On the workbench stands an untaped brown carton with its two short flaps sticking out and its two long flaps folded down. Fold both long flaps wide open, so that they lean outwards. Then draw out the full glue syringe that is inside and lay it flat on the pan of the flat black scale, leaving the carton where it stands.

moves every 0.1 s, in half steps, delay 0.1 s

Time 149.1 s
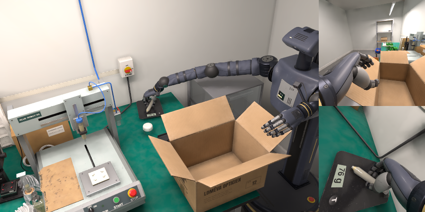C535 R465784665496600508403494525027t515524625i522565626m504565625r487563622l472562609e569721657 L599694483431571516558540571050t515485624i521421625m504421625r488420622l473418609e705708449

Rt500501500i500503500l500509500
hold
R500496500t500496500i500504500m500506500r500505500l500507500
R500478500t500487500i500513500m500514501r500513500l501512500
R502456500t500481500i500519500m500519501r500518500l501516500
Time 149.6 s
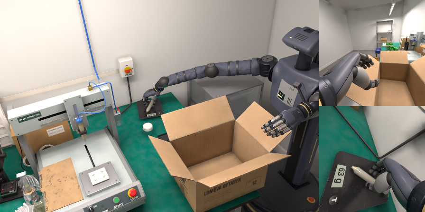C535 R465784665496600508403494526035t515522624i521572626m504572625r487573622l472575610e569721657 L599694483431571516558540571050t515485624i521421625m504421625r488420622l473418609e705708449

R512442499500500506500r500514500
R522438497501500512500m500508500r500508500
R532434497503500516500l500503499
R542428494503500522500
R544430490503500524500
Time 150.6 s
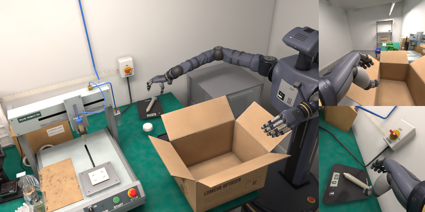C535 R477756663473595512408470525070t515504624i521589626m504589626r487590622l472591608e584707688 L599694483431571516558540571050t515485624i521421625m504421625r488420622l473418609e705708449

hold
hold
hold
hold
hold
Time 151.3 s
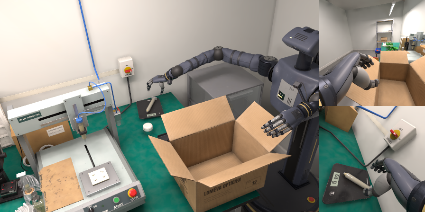C535 R476756663473596512408471524070t515504624i521589626m504589626r487590622l472591608e584707688 L599694483431571516558540571050t515485624i521421625m504421625r488420622l473418609e705708449

done
